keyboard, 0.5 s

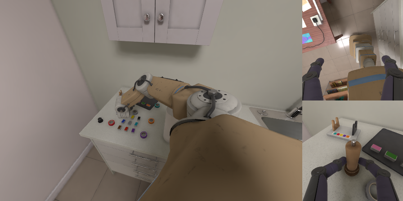R -185 560 647, -11 50 86, 99 0 13, 22, tips 0 -20 146, 0 19 147. L -333 155 -91, 0 100 0, 49 0 87, 126, tips 0 75 146, 0 -74 147. Base. Head -61 38. Camera 611, 0 62 78, 100 0 0

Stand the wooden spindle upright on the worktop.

R> z22 thumb 0 -12 1 index 0 15 1
